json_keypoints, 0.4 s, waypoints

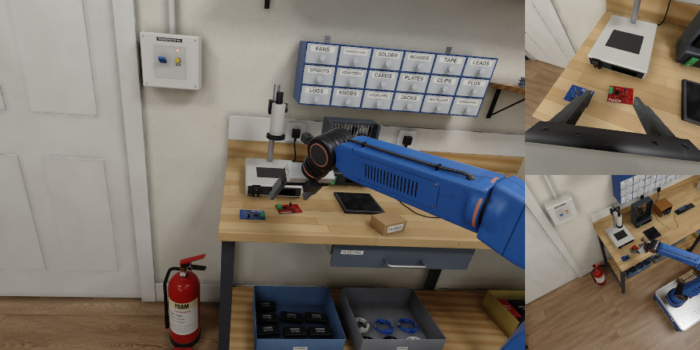R 540 -579 76, 19 -60 -77, -97 -21 -7, 100. Camera 710 260 508, -9 -91 -40, -99 6 8
{"arm": {"points": [517.1, -506.1, 169.2, 598.4, -565.7, 80.7, 481.5, -591.4, 72.0]}}

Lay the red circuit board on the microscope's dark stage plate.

{"arm": {"points": [511.5, -519.3, 151.3, 586.3, -584.4, 60.9, 468.8, -608.8, 60.9]}}
